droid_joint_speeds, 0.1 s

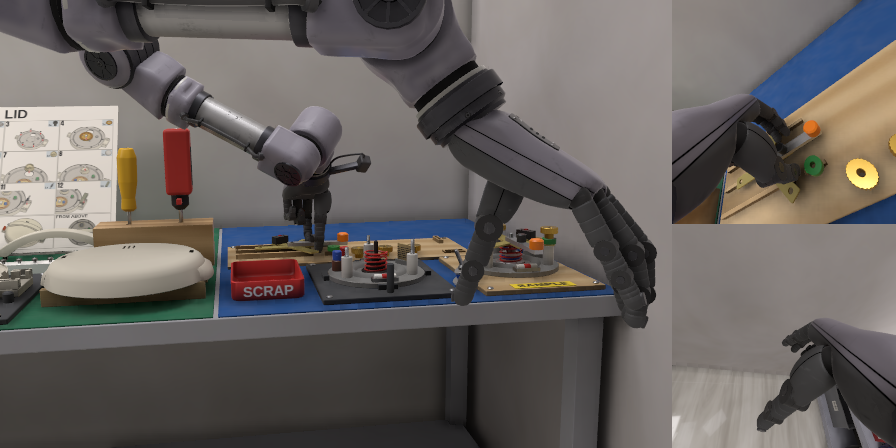R joints 28 -15 58 161 50 -170, 622 -8 113, 0 0 -100, 100 0 0, 96, tips 15 -12 123, 26 105 124, 5 106 125, -16 106 122, -40 102 103. L joints -13 29 72 -7 -79 121, 230 608 18, -2 6 -100, 45 -89 -6, 43, tips 15 -18 124, 23 -76 125, 5 -75 125, -11 -40 66, -27 -38 59. Torso joints 756. Base. Camera 627 -523 253, -30 94 -17, 95 30 -1

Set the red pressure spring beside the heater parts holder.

[0.00, 0.00, 0.00, 0.00, 0.00, 0.00, 0.00, 0.000, 0.000, 0.000, 0.000, 0.000, 0.000, 0.000, 0.000, 0.000, 0.000, 0.000, 0.000, 0.000, 0.000, 0.000, -0.21, 0.19, 0.51, 0.20, -0.33, 0.02, 0.55, 0.000, 0.000, 0.000, 0.000, 0.000, 0.000, 0.000, 0.000, 0.000, 0.000, 0.000, 0.000, 0.000, 0.000, 0.000, 0.000, 0.000, 0.000, 0.00]
